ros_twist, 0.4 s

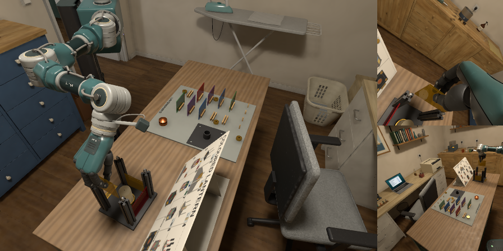R 116 -803 248, -1 -3 -100, -56 -83 3, 0, tips 15 41 125, 23 55 125, 6 54 126, -10 35 65, -21 39 55. Base. Camera 286 -1146 769, 11 71 -70, 99 -13 2

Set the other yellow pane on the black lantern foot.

twist: {linear: {x: 0.008, y: 0.004, z: -0.032}, angular: {x: 0.02, y: 0.06, z: 0.06}}
gripper: {position: 0.001}
thumb: {thumb_x: 0.000, thumb_y: 0.000, thumb_z: 0.000}
index: {index_x: 0.000, index_y: 0.000, index_z: 0.000}
middle: {middle_x: 0.000, middle_y: 0.000, middle_z: 0.000}
ring: {ring_x: 0.000, ring_y: 0.000, ring_z: 0.000}
little: {little_x: 0.000, little_y: 0.000, little_z: 0.000}
cmd_vel: {linear: {x: 0.000, y: 0.000}, angular: {z: 0.000}}
